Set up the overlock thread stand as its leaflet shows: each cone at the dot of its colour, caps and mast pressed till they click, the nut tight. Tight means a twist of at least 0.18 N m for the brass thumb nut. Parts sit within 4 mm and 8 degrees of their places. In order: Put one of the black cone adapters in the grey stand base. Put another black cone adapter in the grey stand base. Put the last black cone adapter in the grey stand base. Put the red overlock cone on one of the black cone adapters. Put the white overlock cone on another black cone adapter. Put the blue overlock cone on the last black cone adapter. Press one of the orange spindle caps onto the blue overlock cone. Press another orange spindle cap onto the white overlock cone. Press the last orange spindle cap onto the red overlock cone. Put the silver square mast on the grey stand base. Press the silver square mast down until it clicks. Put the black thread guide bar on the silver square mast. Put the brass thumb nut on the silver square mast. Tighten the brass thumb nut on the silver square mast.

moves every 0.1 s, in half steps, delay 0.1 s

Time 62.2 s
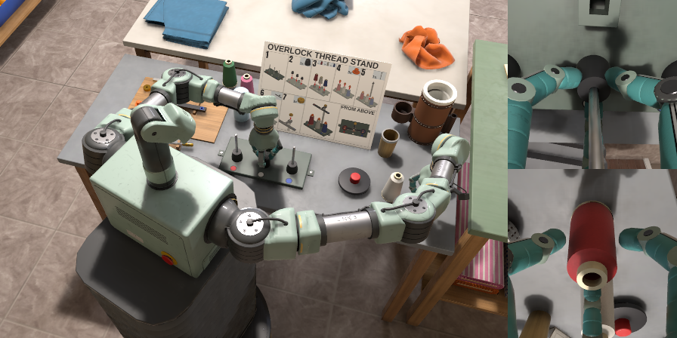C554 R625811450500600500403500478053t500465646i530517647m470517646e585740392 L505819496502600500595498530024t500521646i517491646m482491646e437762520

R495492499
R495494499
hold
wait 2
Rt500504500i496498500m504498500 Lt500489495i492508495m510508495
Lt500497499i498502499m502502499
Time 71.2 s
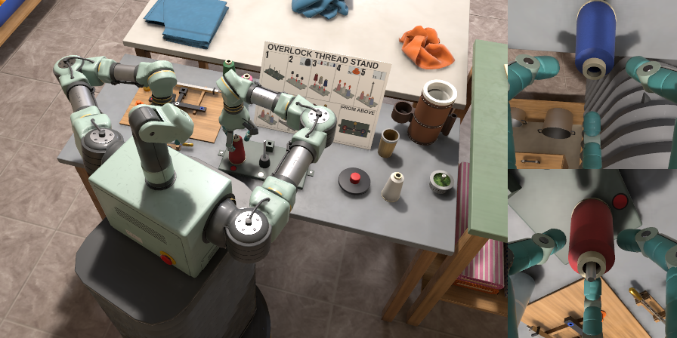C554 R482802502500600500403500478055t500463646i531518647m470518646e538742461 L425798494491597476594516529066t500541647i536480646m465479646e362750519

R555420483
R591452473
R619482465
R631494462
R631498462
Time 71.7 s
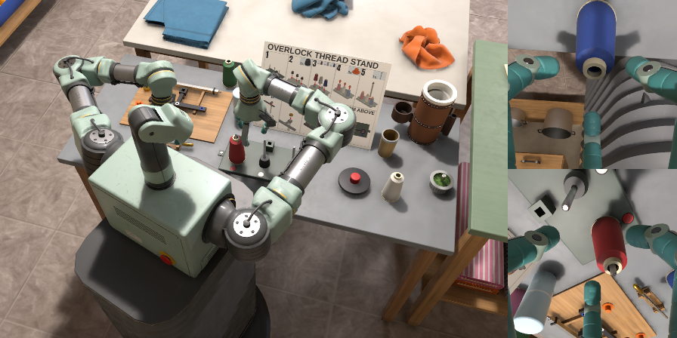C554 R497791498500600500403500478065t500459646i536521647m465520646e548732454 L425798494491597476594516529066t500541647i536480646m465479646e362750519

R630500460
R629500462
R630502460
R631502462
R633502461
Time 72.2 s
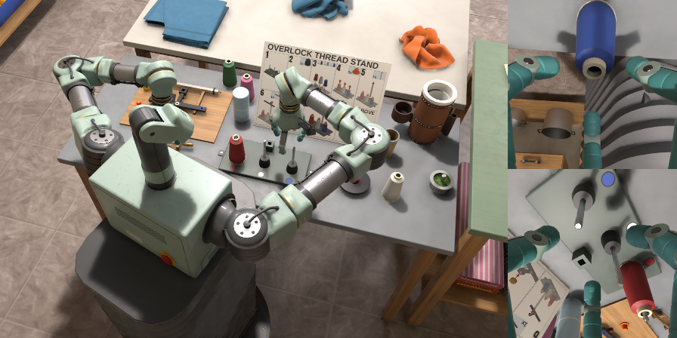C554 R525791490500600500403500478065t500459646i536521647m465520646e566731436 L425798494491597476594516529066t500541647i536480646m465479646e362750519

R631502462
R631502462
R631502462
R631502462
R630502463
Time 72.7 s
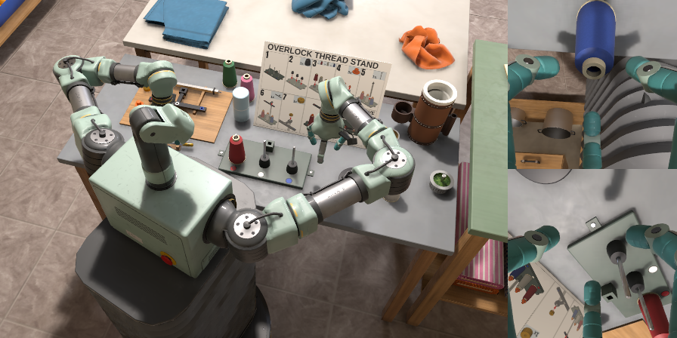C554 R553792483500600500403500478065t500459646i536521647m465520646e577731418 L425798494491597476594516529066t500541647i536480646m465479646e362750519

R630504463
R630502463
R630502460
R630502460
R629502462
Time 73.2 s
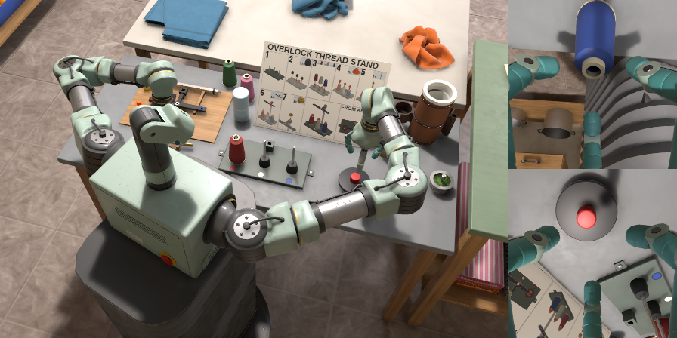C554 R580793475499600500403499477065t500459646i536521647m465520646e582731405 L425798494491597476594516529066t500541647i536480646m465479646e362750519

R624506465
R614508468
R588518475501498497500
R557524482
R525520492
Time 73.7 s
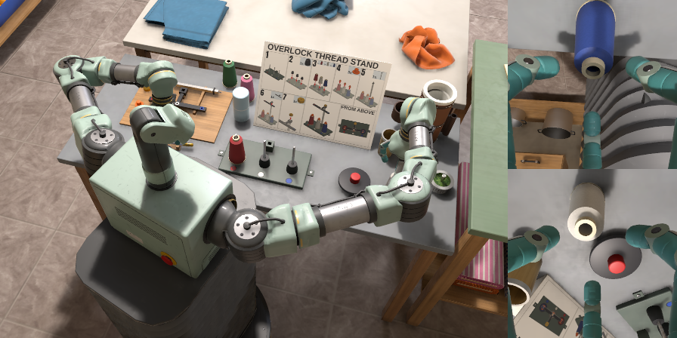C554 R605796468500600500403500477066t500459646i536521647m465520646e583732401 L426798494491597476594516529066t500541647i536480646m465479646e362750519

hold
hold
hold
hold
hold
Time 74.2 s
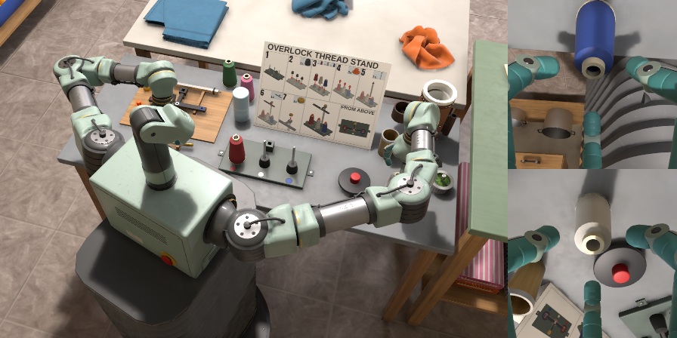C554 R607798468500600500403500477066t500459646i536521647m465520646e584733401 L426798494491597476594516529066t500541647i536480646m465479646e362750519

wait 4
R496514498t500505500i496498500m504498500
R495530499
R496546498i496498500
R497550499t500502500i496498500m503498500
R499548498t500509498i488493497m512493497
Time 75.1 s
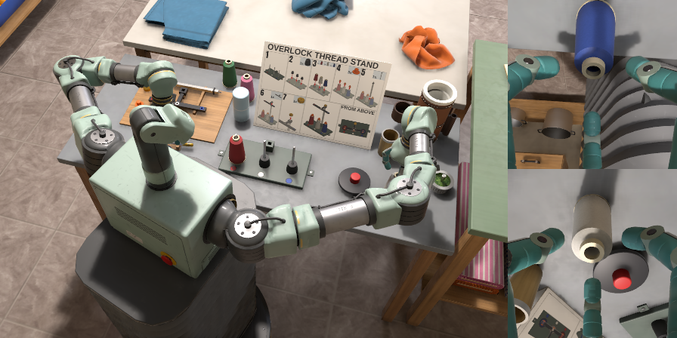C554 R606803468500600500403500477057t500464646i532519647m468519646e584735401 L426798494491597476594516529066t500541647i536480646m465479646e362750519

R497542499t500504499i495497499m504497499
R499526498t500499501i501501501m499501501
hold
Ri504502501
Rm498501500
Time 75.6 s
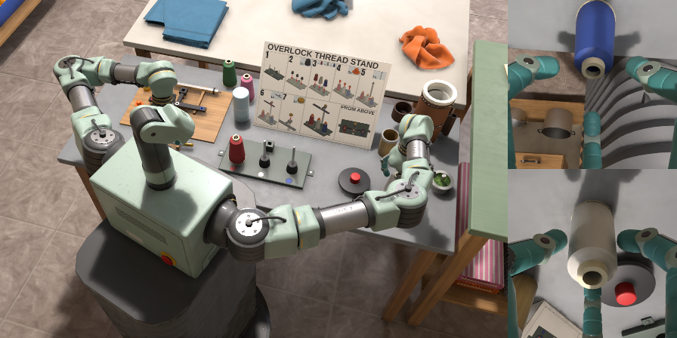C554 R606810468500600500403500477052t500466647i529517647m471517647e584740402 L426798494491597476594516529066t500541647i536480646m465479646e362750519

hold
Rt500505500i496497500m504497500
Rt500506500
Rt500506500i495497500
Rt500506500i495497500m504498500
Rt500506500i495498500m504498500
Rt500501500i499500500m505497500
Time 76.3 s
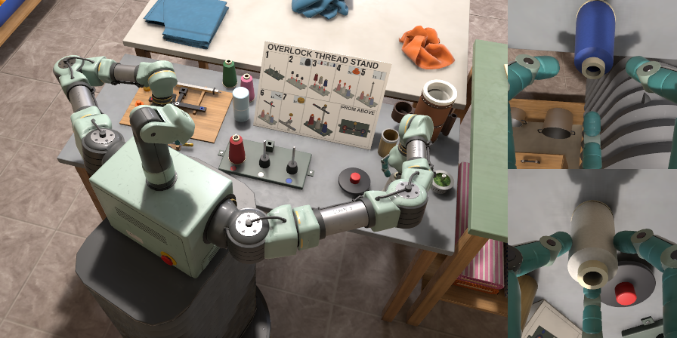C554 R606810468500600500403500477041t500472647i525514647m475515647e584740402 L426798494491597476594516529066t500541647i536480646m465479646e362750519

R496498498t500509496i490494495m510494496
Rt500517492i479488489m520488490
R496496498t500518492i478487489
R497478499t500516494i480488491
R493458500
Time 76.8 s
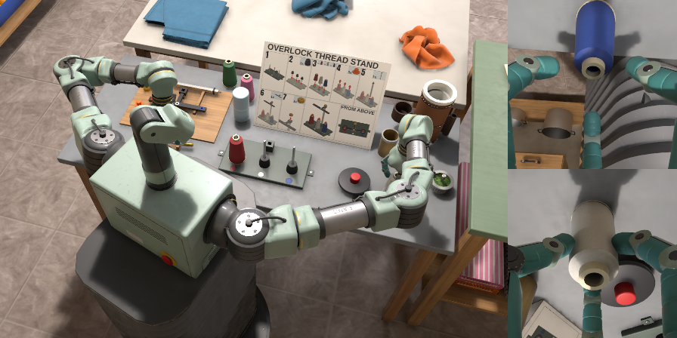C554 R606810468500600500403500477038t500474646i524514646m476514647e584740401 L426798494491597476594516529066t500541647i536480646m465479646e362750519

R475430506
R452412510
R426408517t500518492i478487489m521488489
R406416522t500520491i475486487m524486487
R390432527t500522490i473485485m526485485
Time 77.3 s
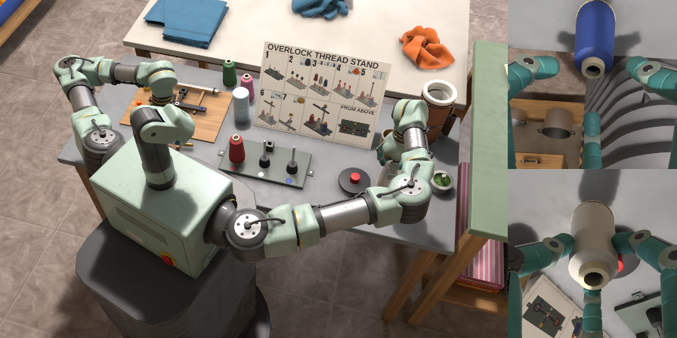C554 R598796470501600500403501477038t500474646i524513646m476514646e584733401 L426798494491597476594516529066t500541647i536480646m465479646e362750519

R382444532
R379452532
R377454533
R376454531
R376454531
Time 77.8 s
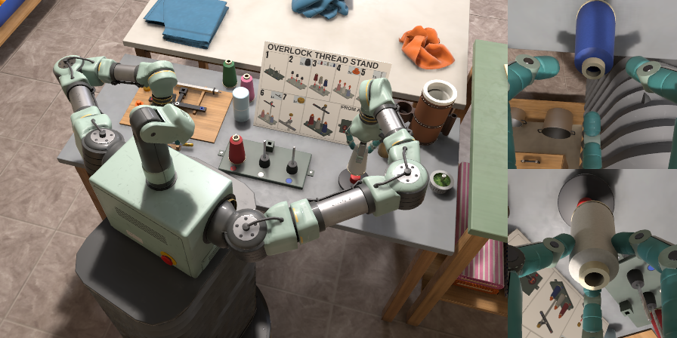C554 R573785477501600500403501477037t500474646i524514646m477514646e582727406 L425798494491597476594516529066t500541647i536480646m465479646e362750519

R378454530
R378454530
R379454532
R377454533
R376458531
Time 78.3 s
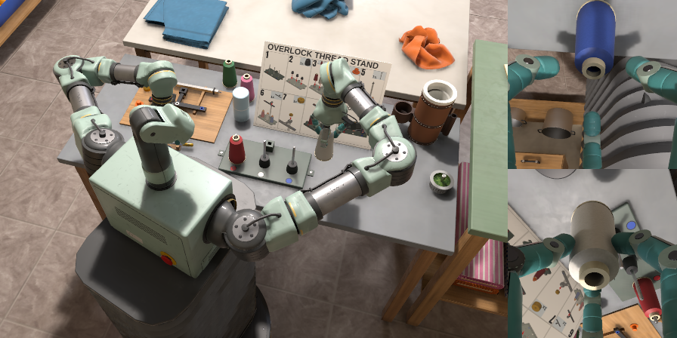C554 R548775484501600500403501477037t500474646i524514646m477514646e576721418 L425798494491597476594516529066t500541647i536480646m465479646e362750519

R376466531
R375478529
R374490532
R378500530
R385506530
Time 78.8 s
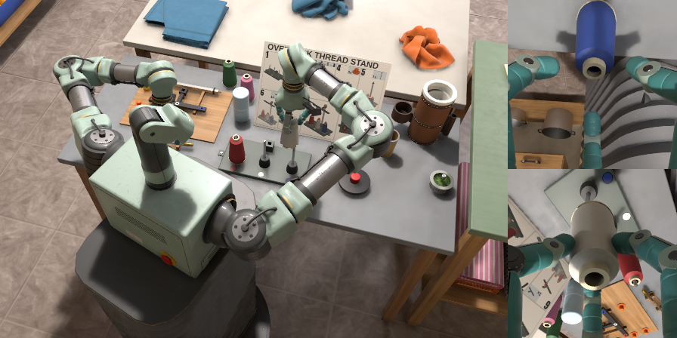C554 R521770491501600500403501477037t500474646i524514646m477514646e565717434 L425798494491597476594516529066t500541647i536480646m465479646e362750519

R406506522501502502500
R432504515
R462502507
hold
hold
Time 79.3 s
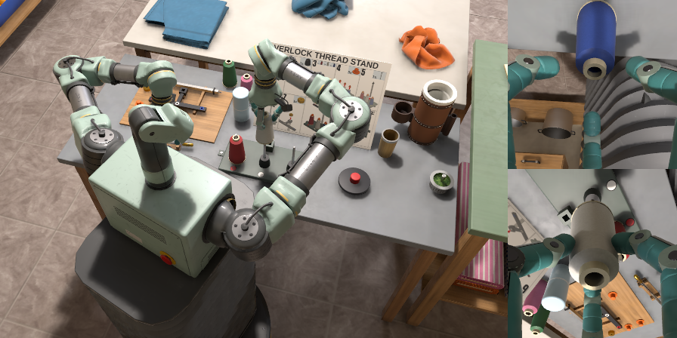C554 R504772496500600500403500478037t500474646i524514646m477514646e554719446 L425798494491597476594516529066t500541647i536480646m465479646e362750519

hold
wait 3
R502496496
R504496495
hold
hold
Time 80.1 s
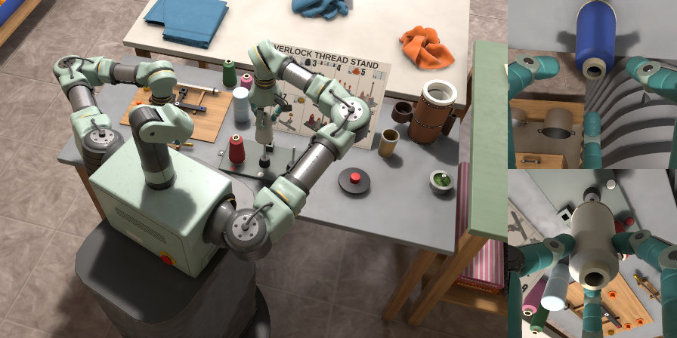C554 R505772496500600500403500478037t500474646i524514646m477514646e554719447 L425798494491597476594516529066t500541647i536480646m465479646e362750519

hold
R501514497
R502532496
R502552496
R503560498
R502572499
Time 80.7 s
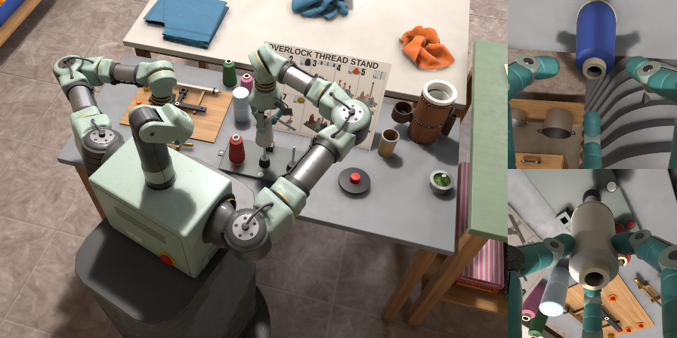C554 R505776496500600500403500478037t500474646i524514646m477514646e555722447 L425798494491597476594516529066t500541647i536480646m465479646e362750519

R502580496
R501586497
R501582497
R501568497500500500500
R501552497
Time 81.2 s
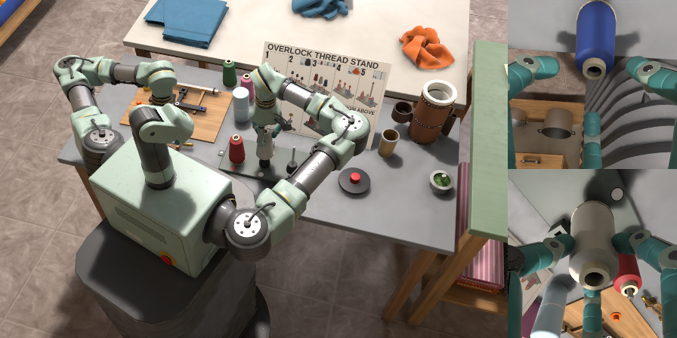C554 R505794496500600500403500478037t500474646i524514646m477514646e556733448 L425798494491597476594516529066t500541647i536480646m465479646e362750519

R500538496
R500534496
R501532497
R501530497
R501520497
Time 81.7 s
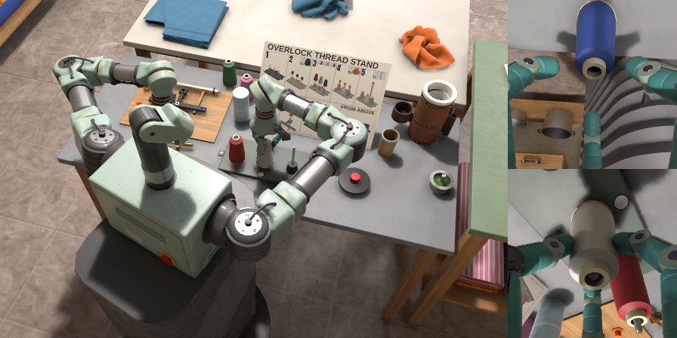C554 R505804496500600500403500478037t500474646i524514646m477514646e556740448 L425798494491597476594516529066t500541647i536480646m465479646e362750519

hold
Rt500521491m527486485
hold
hold
L502512496
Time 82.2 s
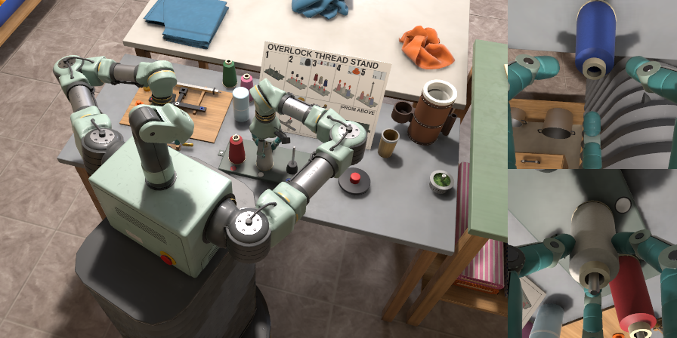C554 R505806496500600500403500478037t500475646i524514646m477514646e556742448 L425798494491597476594516529066t500541647i536480646m465479646e362750519

L502530496
L502546496
L501550497501500502500
L501546497
L501540497
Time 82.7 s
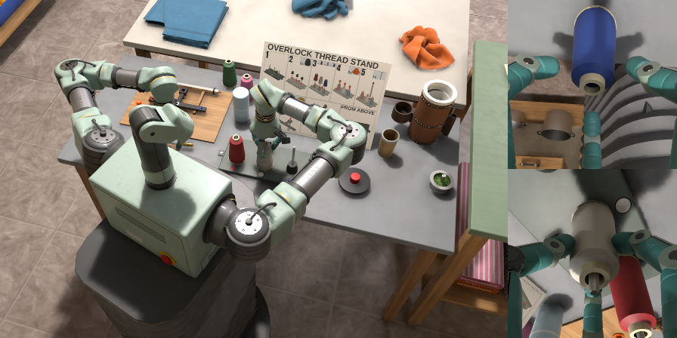C554 R505806496500600500403500478037t500475646i524514646m477514646e556742448 L426805494491597476594516529066t500541647i536480646m465479646e362753519

L501524497
hold
hold
Ri472485485m526484485
L501498497
